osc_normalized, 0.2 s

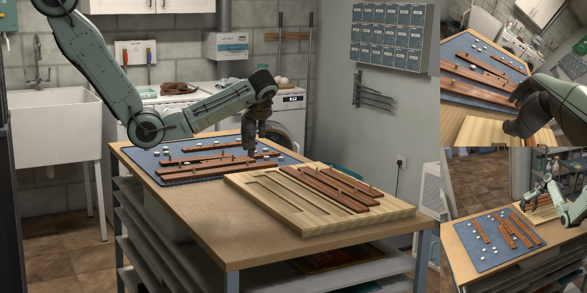R 628 68 101, 3 7 -100, 25 96 8, 43, tips 20 25 149, 31 88 150, 8 87 150, -13 49 80. Base. Camera 27 -1492 568, 30 92 -27, 95 -31 0

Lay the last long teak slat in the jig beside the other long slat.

[-0.153, 0.142, -0.014, -0.042, 0.008, 0.213, 0.25, 0.000, 0.000, 0.000, 0.000, 0.000, 0.000, 0.000, 0.000, 0.000, 0.000, 0.000, 0.000, 0.000, 0.000, 0.000]
